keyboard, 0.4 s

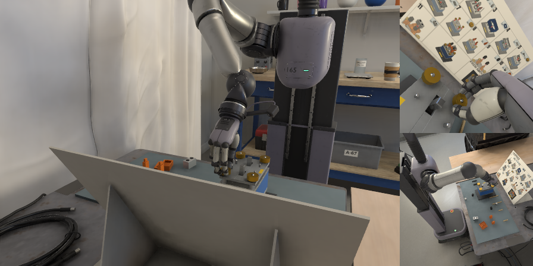R 59 276 594, 1 100 0, -52 1 -85, 17, tips 13 25 104, 20 54 105, 6 55 105, -8 35 48. Base. Camera 1146, 0 31 95, 100 0 0

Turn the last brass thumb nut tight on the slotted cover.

> d1 s1 e46 x14 index 0 -1 0 ring -1 2 -2
